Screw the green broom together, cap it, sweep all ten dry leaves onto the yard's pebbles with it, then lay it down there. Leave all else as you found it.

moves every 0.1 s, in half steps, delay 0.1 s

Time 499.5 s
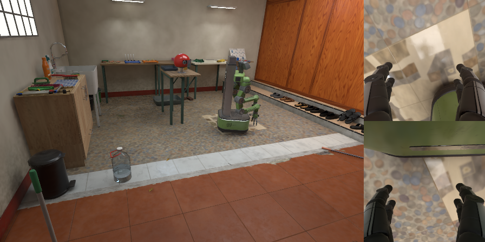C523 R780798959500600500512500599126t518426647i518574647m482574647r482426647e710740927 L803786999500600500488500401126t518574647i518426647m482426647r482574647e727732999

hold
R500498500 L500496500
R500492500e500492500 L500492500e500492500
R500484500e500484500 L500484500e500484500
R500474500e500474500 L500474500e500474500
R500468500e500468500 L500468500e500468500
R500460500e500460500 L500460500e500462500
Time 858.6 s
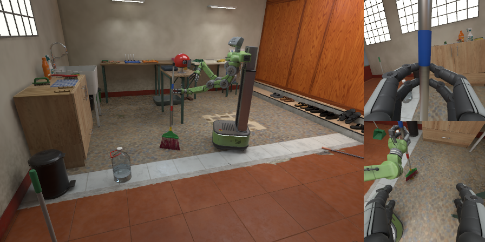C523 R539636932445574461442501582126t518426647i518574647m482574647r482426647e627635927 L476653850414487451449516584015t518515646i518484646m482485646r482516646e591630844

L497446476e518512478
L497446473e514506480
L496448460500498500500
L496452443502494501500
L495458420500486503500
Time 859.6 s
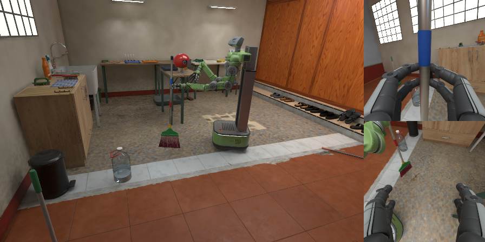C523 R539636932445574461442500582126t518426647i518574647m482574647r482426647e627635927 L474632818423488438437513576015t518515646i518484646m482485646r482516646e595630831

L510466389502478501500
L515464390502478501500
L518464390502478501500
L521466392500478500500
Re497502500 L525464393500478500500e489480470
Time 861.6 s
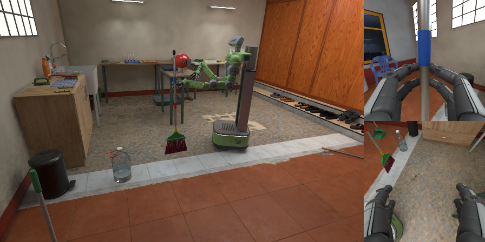C523 R539636932445574461442500582126t518426647i518574647m482574647r482426647e627635927 L486614756456491411410510543015t518515646i518484646m482485646r482516646e591623813

hold
hold
hold
hold
hold
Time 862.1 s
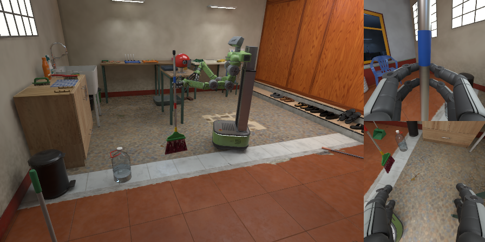C523 R539636932445574461442500582126t518426647i518574647m482574647r482426647e627635927 L486614756456491411410510543015t518515646i518484646m482485646r482516646e591623813

B503505500
B507514500
L500498497498500499500 B512524499
B517534499
B522543499
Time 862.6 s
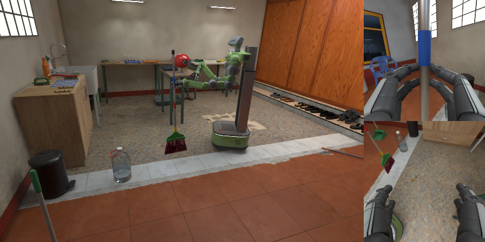C523 R536636928445574461442501582126t518426647i518574647m482574647r482426647e624635922 L483614753456491411410510543015t518515646i518484646m482485646r482516646e588623809

B526550499
B529555499
B531560499
B532562499
B533563499
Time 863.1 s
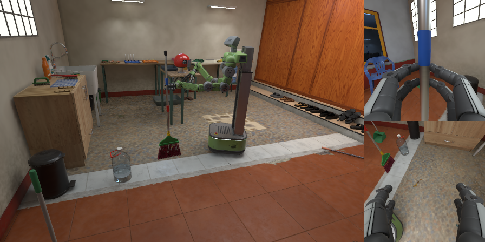C523 R520636904445574461443501582126t518426647i518574647m482574647r482426647e608635898 L466614729456491411411511543015t518515646i518484646m482485646r482516646e571623785

B532561499
B530559499
B528554499
B525548499
B521541499
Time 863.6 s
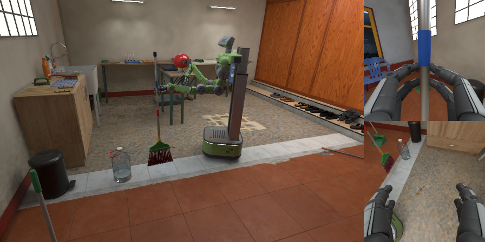C523 R500636876445574462443500582126t518426647i518574647m482574647r482426647e588635870 L446615700455491411411511544015t518515646i518484646m482485646r482516646e551623757

B517532499
B512522499
B506512500
B503506500
B504509499
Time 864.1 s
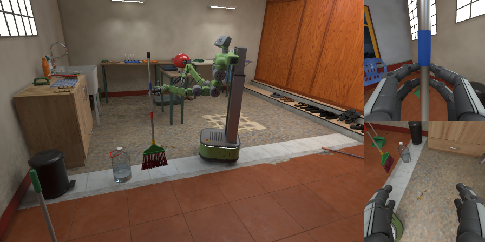C523 R490636862445574462443500582126t518426647i518574647m482574647r482426647e579635856 L436615687455491411411511544015t518515646i518484646m482485646r482516646e542623743

B509518497
B514530496
B519540496
B522548495
B525554494
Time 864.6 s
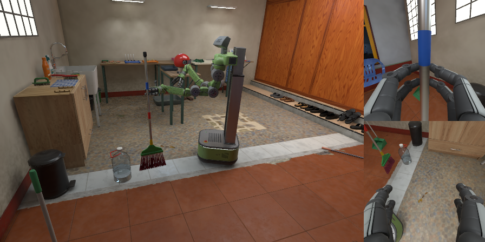C523 R485636854445574462444501583126t518426647i518574647m482574647r482426647e572635846 L428614679454491412411511545015t518515646i518484646m482485646r482516646e534623733

B528558493
B530562493
B530563492
B530564492
B530562493
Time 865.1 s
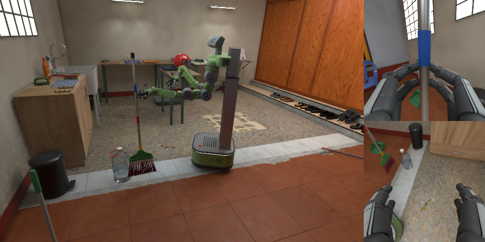C523 R468636829444574463446500584126t518426647i518574647m482574647r482426647e556635820 L407614656452491413412511547015t518515646i518484646m482485646r482516646e515623708

B528559494
B525553494
B522546494
B519538495
B514530496
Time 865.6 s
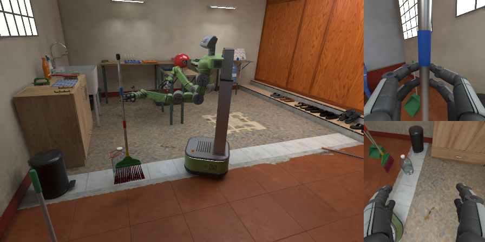C523 R451635805443574465448500585126t518426647i518574647m482574647r482426647e539635794 L386615633450491414413511549015t518515646i518484646m482485646r482516646e495623683

B509520498
B504510499
B503506499
B505511498
B510522496
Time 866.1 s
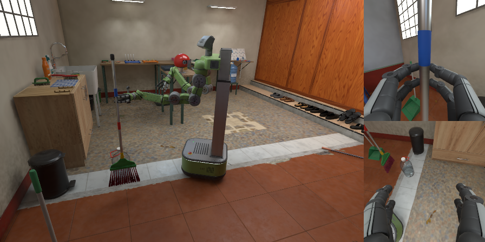C523 R446635798443574465449500586126t518426647i518574647m482574647r482426647e533635786 L380614626449491414414510550015t518515646i518484646m482485646r482516646e489623676

B514534494
B518544492
B522552491
B525557490
B527561489
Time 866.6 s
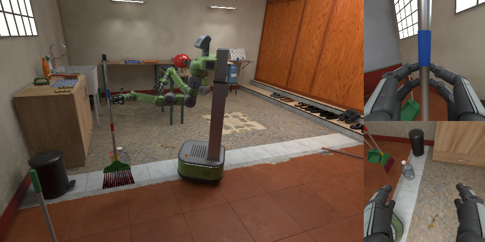C523 R436636785442574467451500587126t518426647i518574647m482574647r482426647e524635771 L367614615448491415415511552015t518515646i518484646m482485646r482516646e477623661

B527564488
B528565488
B527563488
B526560489
B524556490
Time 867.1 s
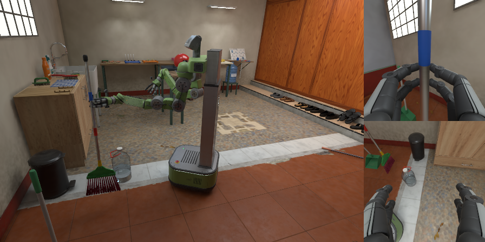C523 R419635761441574469454500589126t518426647i518574647m482574647r482426647e506635744 L342614594444491418417510555015t518515646i518484646m482485646r482516646e454623636

B521549491
B518541493
B514532494
Lt500474487i501537477m501535480r501465479 B509522496
B504511498
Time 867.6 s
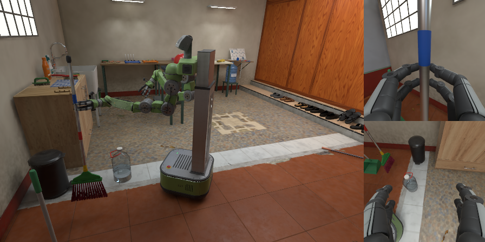C523 R405635744440574471457500590126t518426647i518574647m482574647r482426647e491635725 L323615580442491419419510558015t518515646i518484646m482485646r482516646e437623619

B502506499
B504511498
B507522496
B511534495
B514544493
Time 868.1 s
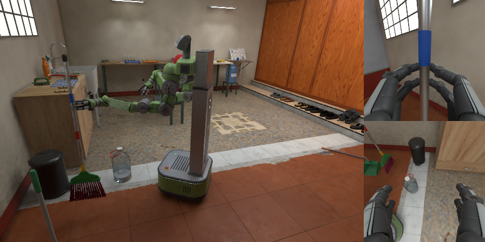C523 R403636741439574471458501591126t518426647i518574647m482574647r482426647e488635719 L320613578441490420419511558015t518515646i518485646m482485646r482516645e432623614

B517552492
B519559490
B520563490
B521566489
B522567489
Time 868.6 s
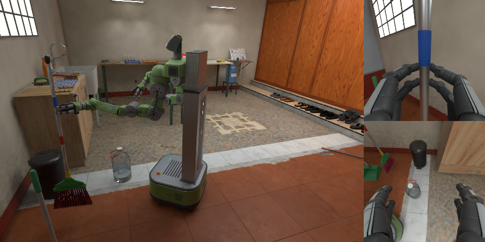C523 R388636721438574473461500592126t518426647i518574647m482574647r482426647e473635697 L300614559438491422421511561015t518515646i518485646m482485646r482516645e415623593

B522566489
B521563489
B519559490
B517552491
B514544493
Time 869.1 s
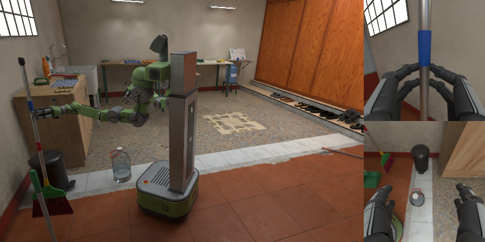C523 R371636697438574476464500593126t518426647i518574647m482574647r482426647e455635670 L276615539435491424424511564015t518515646i518485646m482485646r482516645e392623569

B511534494
B508524496
B504513498
hold
hold
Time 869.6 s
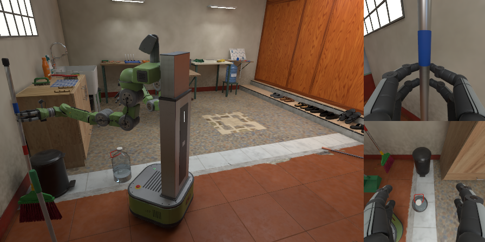C523 R362636685437574477466500594126t518426647i518574647m482574647r482426647e446635657 L264615529434491425425511565015t518515646i518485646m482485646r482516645e381623557

hold
hold
hold
hold
hold
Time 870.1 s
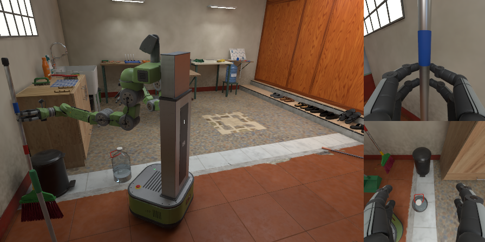C523 R362636686437574477466500594126t518426647i518574647m482574647r482426647e446635657 L265614530434491425425511565015t518515646i518485646m482485646r482516645e381623557

hold
hold
hold
hold
hold
